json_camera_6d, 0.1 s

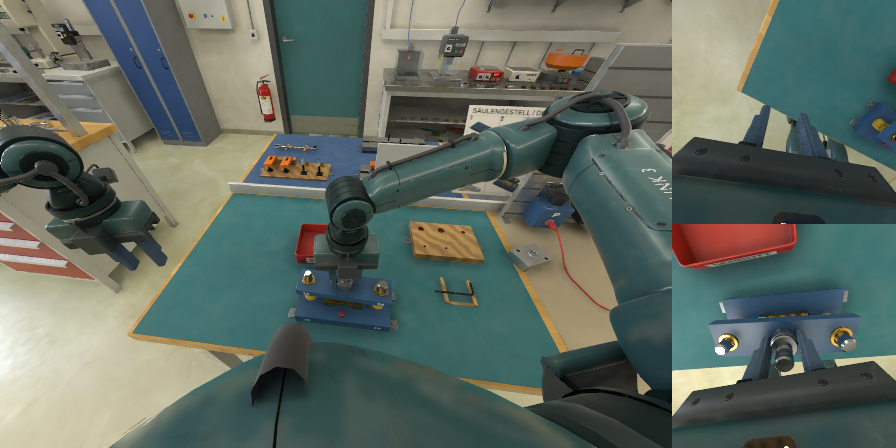R 18 117 468, 0 70 71, 100 -2 1, 35. L -351 67 413, 0 70 71, 98 -13 12, 38. Base. Head -10 45. Camera 521, 0 -71 -71
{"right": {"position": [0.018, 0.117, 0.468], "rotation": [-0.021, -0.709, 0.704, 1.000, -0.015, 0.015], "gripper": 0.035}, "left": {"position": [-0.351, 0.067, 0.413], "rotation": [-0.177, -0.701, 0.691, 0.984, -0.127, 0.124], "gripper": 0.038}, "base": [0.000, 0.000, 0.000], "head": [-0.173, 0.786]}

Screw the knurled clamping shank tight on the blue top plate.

{"right": {"position": [0.018, 0.118, 0.468], "rotation": [-0.003, -0.705, 0.710, 1.000, -0.003, 0.001], "gripper": 0.000}, "left": {"position": [-0.351, 0.067, 0.413], "rotation": [-0.177, -0.701, 0.691, 0.984, -0.128, 0.123], "gripper": 0.038}, "base": [0.000, 0.000, 0.000], "head": [-0.172, 0.785]}
